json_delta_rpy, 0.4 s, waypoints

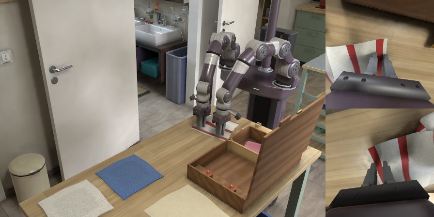R 515 -27 26, 1 0 -100, -100 1 -1, 20. L 503 91 23, 1 0 -100, 100 -1 1, 18. Base. Camera 1729 918 953, -61 -63 -47, -72 70 0

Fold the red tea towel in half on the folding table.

{"right": {"position": {"x": 0.3, "y": -0.2, "z": -7.0}}, "left": {"position": {"x": -0.8, "y": 0.4, "z": -7.8}}, "base": {"forward": 0.0, "left": -0.1, "turn_left": 0.0}}
